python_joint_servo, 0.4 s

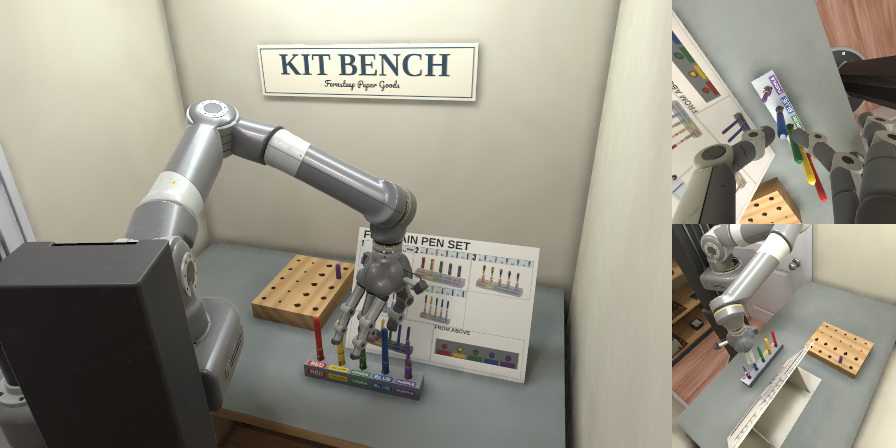R joints -4 71 -77 122 51 85 91, 302 -353 162, -6 6 -100, -67 74 8, 22, tips 0 -24 175, 30 103 172, 0 21 178, -30 103 172. Torso joints 884. Base. Camera -603 -365 875, 89 10 -45, 8 -100 -6
arm.servo_j([-0.070, 1.239, -1.351, 2.122, 0.882, 1.482, 1.586])
arm.gripper.move(0.022)
arm.move_thumb(0.000, -0.024, 0.175)
arm.move_index(0.030, 0.103, 0.172)
arm.move_middle(0.000, 0.021, 0.178)
arm.move_ring(-0.030, 0.103, 0.172)
torso.move(0.884)
base.move(0.000, 0.000, 0.000)

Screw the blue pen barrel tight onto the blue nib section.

arm.servo_j([-0.076, 1.081, -1.257, 2.153, 0.869, 1.214, 0.880])
arm.gripper.move(0.025)
arm.move_thumb(0.000, -0.025, 0.175)
arm.move_index(0.030, 0.124, 0.158)
arm.move_middle(0.000, 0.023, 0.178)
arm.move_ring(-0.030, 0.124, 0.157)
